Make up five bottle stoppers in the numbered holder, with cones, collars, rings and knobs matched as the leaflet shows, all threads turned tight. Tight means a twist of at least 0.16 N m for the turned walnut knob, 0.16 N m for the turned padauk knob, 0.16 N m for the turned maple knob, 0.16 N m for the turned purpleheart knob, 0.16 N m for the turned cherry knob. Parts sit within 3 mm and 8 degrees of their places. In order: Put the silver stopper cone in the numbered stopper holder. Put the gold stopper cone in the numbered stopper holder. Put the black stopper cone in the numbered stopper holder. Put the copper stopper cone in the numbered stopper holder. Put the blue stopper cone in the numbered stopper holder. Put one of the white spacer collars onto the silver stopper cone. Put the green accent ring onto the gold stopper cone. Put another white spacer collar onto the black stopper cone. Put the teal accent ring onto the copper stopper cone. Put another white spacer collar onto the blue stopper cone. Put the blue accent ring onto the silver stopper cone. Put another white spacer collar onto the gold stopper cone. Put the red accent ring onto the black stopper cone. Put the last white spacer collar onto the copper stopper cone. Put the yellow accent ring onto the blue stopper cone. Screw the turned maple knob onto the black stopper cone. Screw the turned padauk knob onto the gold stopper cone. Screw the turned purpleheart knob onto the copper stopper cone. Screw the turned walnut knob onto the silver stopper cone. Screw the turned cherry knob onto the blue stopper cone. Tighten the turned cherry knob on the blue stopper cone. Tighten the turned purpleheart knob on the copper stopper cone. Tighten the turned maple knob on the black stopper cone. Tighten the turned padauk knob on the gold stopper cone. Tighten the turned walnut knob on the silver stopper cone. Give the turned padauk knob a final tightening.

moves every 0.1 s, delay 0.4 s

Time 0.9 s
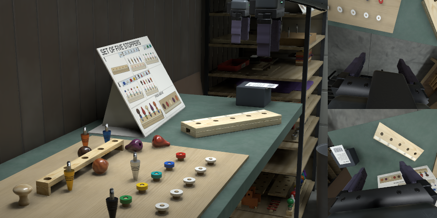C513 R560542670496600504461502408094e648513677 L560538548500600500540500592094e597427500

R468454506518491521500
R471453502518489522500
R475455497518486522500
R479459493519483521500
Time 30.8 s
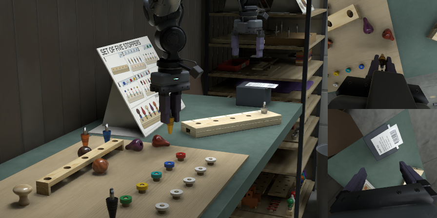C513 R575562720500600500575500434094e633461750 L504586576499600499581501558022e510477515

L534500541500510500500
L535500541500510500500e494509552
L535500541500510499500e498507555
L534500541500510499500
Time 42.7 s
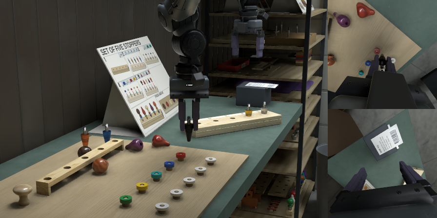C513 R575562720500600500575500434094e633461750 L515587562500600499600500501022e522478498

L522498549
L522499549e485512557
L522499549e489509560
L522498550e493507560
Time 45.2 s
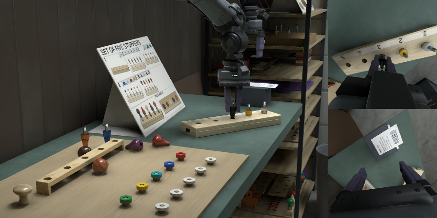C513 R575562720500600500575500434094e634461750 L553597642500600500600500501022e512495591

hold
L500501500500500500512
hold
hold
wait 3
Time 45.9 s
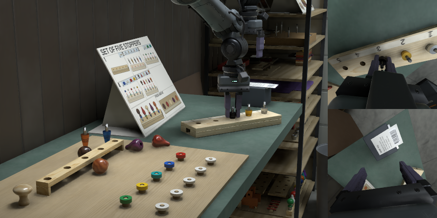C513 R575562720500600500575500434094e633461750 L553600642500600500600500501022e513497591

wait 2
L500491500
L499480500e495485501
L495470498
L489465494500500500506
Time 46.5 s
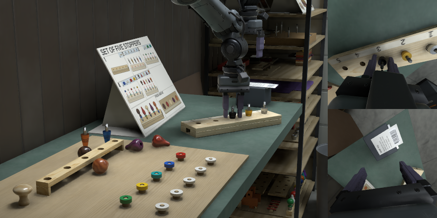C513 R575562720500600500575500434094e634461750 L553600642500600500600500501034e513497591

L477471485
L465480478
L459490475
L457497474
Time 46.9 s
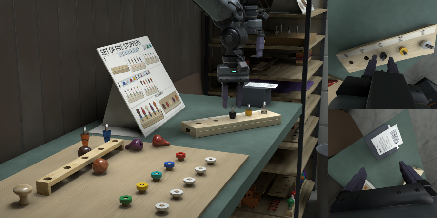C513 R575562720500600500575500434094e633461750 L551590642500600500600500501034e510491591

L457500474e490487462
L456500473
L456500474
L457501473
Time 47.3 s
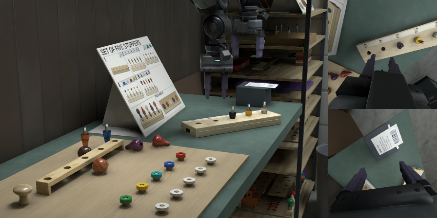C513 R575562720500600500575500434094e634461750 L536583632500600500600500501040e503483577

L456500473
L456499474e500492472
L456500474e501492476
L456500473e501493481
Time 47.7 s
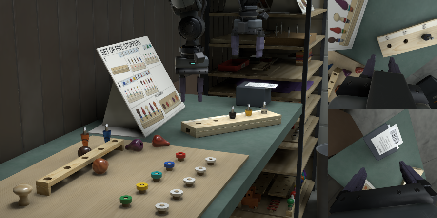C513 R575562720500600500575500434094e634461750 L516583620500600500600500501040e500479560

L456500474e502493481
L457500474e502495484
L457500473
L456499473
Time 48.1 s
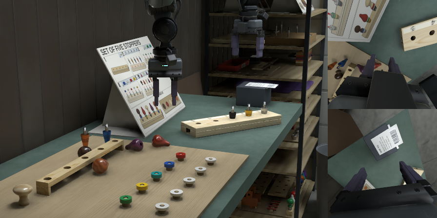C513 R575562720500600500575500434094e633461750 L494583607500600500600500501040e500474545

L456499474
L457500474
L457500474
L457500474e498499509
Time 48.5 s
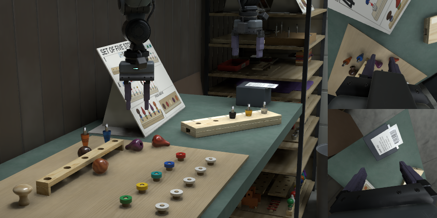C513 R575562720500600500575500434094e633461750 L477583597500600500600500501040e500473540

L461501477
L467502481
L480508488
L491512495
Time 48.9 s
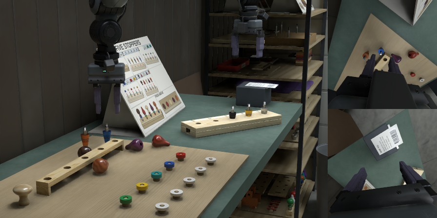C513 R575562720500600500575500434094e634461750 L457583585500600500600500501040e501473539

L498509498
L500503499
hold
hold
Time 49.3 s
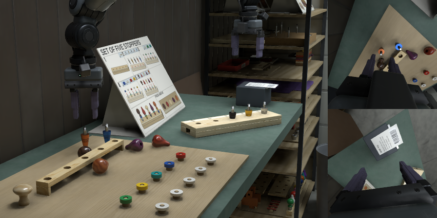C513 R575562720500600500575500434094e633461750 L445585578500600500600500501040e500475545

hold
hold
L498508502
L497516504
L499520503
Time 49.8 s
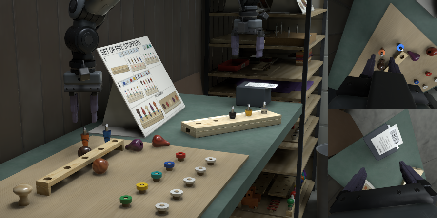C513 R575562720500600500575500434094e633461750 L445587578500600500600500501040e500477546

L499521501
L500519500
L501516500
L500509499
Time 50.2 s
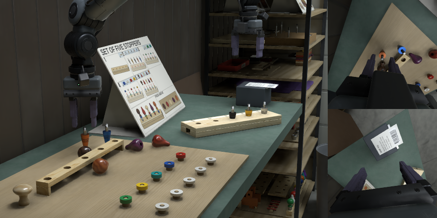C513 R575562720500600500575500434094e633461750 L444592579500600500600500501040e500482550

hold
hold
L500500501500500500460
hold
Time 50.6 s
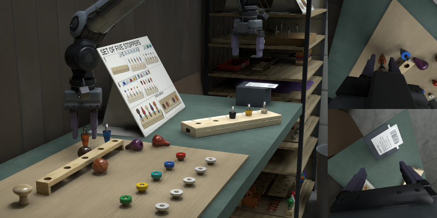C513 R575562720500600500575500434094e633461750 L445599579500600500600500501040e501486553

L500500500
hold
hold
hold
hold
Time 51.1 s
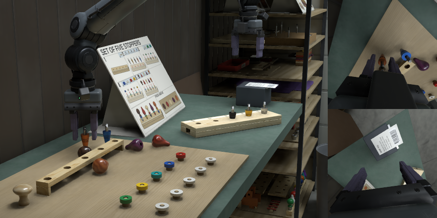C513 R575562720500600500575500434094e633461750 L444599579500600500600500501039e501487553

hold
L500491500
L500480500
L500468501
L505462503
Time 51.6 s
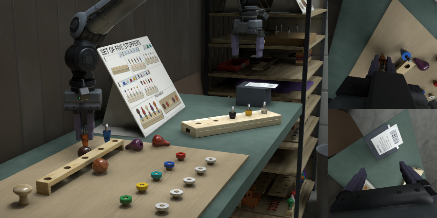C513 R575562720500600500575500434094e633461750 L444599579500600500600500501022e501487553

L514460508e498468480
L524463514
L533473520
L540486524
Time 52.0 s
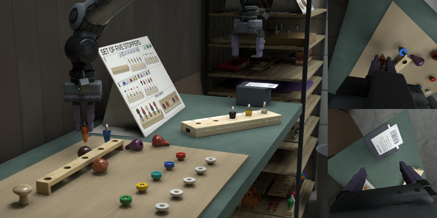C513 R575562720500600500575500434094e633461750 L445591579499600500600501501022e500481549

L543494527
L543498527
L543501526
L544501526e498499508
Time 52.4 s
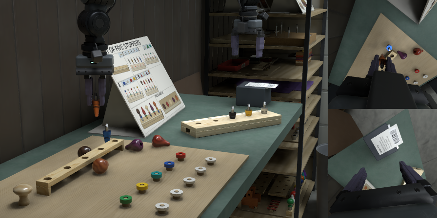C513 R575562720500600500575500434094e633461750 L454575585499600500600501501022e500469539

L544500527
L543499527
L544500526
L544500527
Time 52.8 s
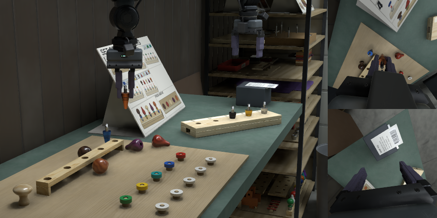C513 R575562720500600500575500434094e633461750 L474574597499600500600501501022e501469538

L544501526e498505525
L543500527e498502528
L543500527
L544500526
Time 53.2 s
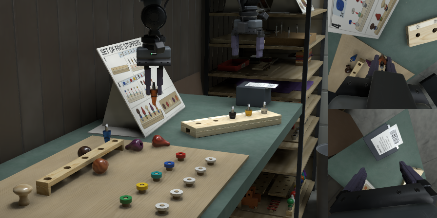C513 R575562720500600500575500434094e633461750 L496574610500600500600500501022e499471547

L543499527
L543502526
L539507523
L532513519e508511532
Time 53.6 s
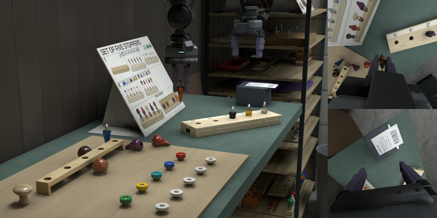C513 R575562720500600500575500434094e634462750 L513574620500600500600500501022e499472556

L521521513
L512527507
L505524503
L501517501
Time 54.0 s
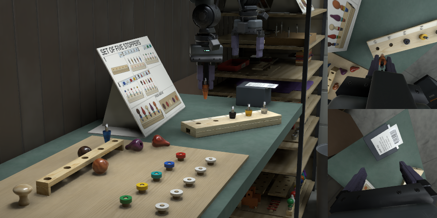C513 R575562720500600500575500434094e634461750 L532576631500600500600500501022e501477572

L499510500
hold
hold
hold
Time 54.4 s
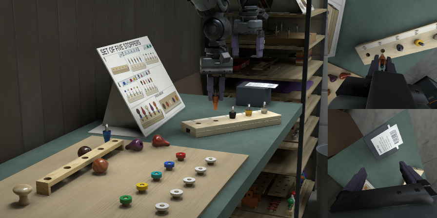C513 R575562720500600500575500434094e633461750 L538586635500600500600500501022e504484579

hold
L501508499
L502517498
L502521498
L500521499
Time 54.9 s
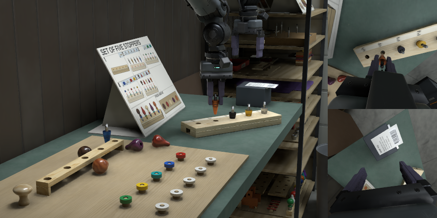C513 R575562720500600500575500434094e633461750 L538588635500600500600500501022e504485580

L500517500
L500512500
L499506500e501501502
L500502500
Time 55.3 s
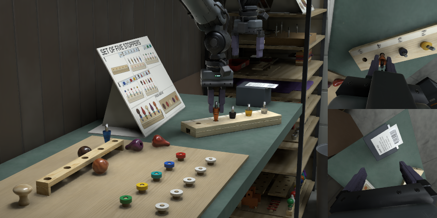C513 R575562720500600500575500434094e633461750 L539596635500600500600500501022e505489580

hold
hold
L500501500500500500512
hold
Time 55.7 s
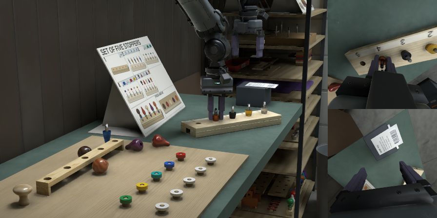C513 R575562720500600500575500434094e633461750 L538600635500600500600500501022e507492580

hold
hold
hold
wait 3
L500490500
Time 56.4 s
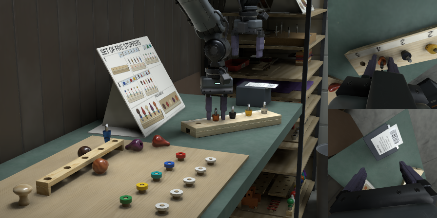C513 R575562720500600500575500434094e633461750 L539600635500600500600500501034e507492580

L499480499
L494470497
L489465493499499500506
L476470485499496500500e489475478
L464480478500494499500e489478466
L458491473500493499500
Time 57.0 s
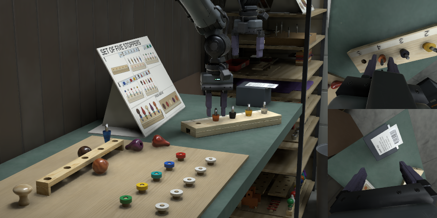C513 R575562720500600500575500434094e634461750 L538596635500600500600500501034e506490580

L456498473500493500500
L456500473500494500500
L455500473500494500500
L455500473500493500500e500493472
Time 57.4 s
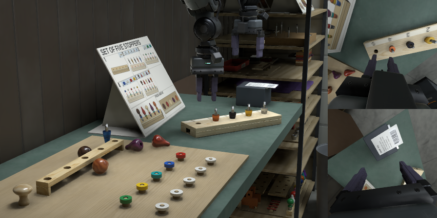C513 R575562720500600500575500434094e634461750 L528583628500600500600500506036e501480569

L456500473500493500500e501493475
L456500473500494501500e501493479
L456500473500494501500
L456500473500494500500
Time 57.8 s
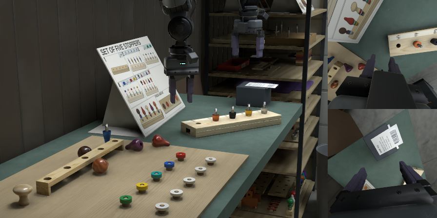C513 R575562720500600500575500434094e634461750 L508583616500600500599500516040e499477553

L455500473500493500500
L455500473500493500500
L457500473499494500500
L461501475499494501500e499499502
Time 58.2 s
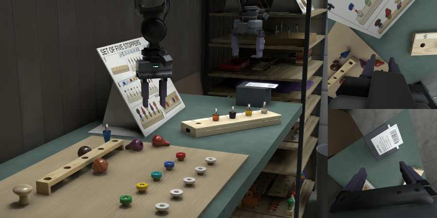C513 R575562720500600500575500434094e634462750 L489583604500600500597500526040e500474543

L467504480500495501500
L479510488
L492514494500499500500
L498509499
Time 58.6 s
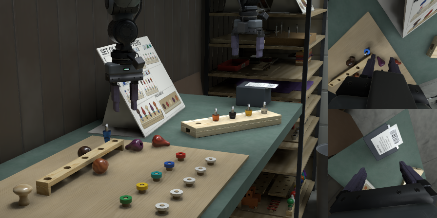C513 R575562720500600500575500434094e634461750 L468583592501600500593499536040e501474539

hold
hold
L501500500
L501501500
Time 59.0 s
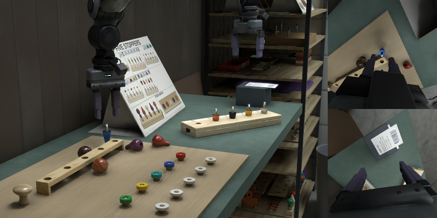C513 R575562720500600500575500434094e633461750 L459587586501600500592500540040e501476541

L500508501
L500515501
L500519501
L499520500
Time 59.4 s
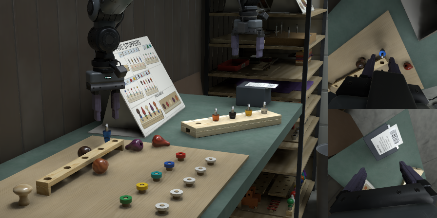C513 R575562720500600500575500434094e633461750 L459587586500600500592500540040e501477541

L500518500
L501515500
L500508500
L500503500
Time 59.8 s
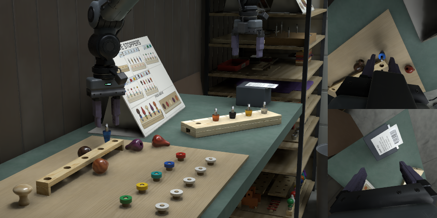C513 R575562720500600500575500434094e633461750 L459593587500600500592500540040e501480544

hold
L500500500500500500460
hold
hold
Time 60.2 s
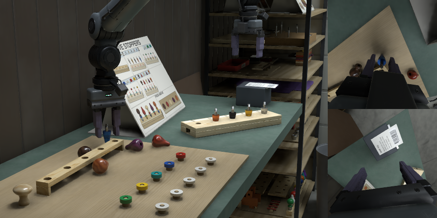C513 R575562720500600500575500434094e633461750 L459599587500600500592500540040e501485546

hold
hold
hold
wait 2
L500490500
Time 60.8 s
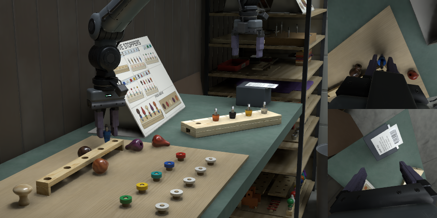C513 R575562720500600500575500434094e633461750 L459599587500600500592500540023e501485546

L502480502
L511476508e499483489
L525477515500500500500e499483489
L536485521e500489493
L542494526e500497499
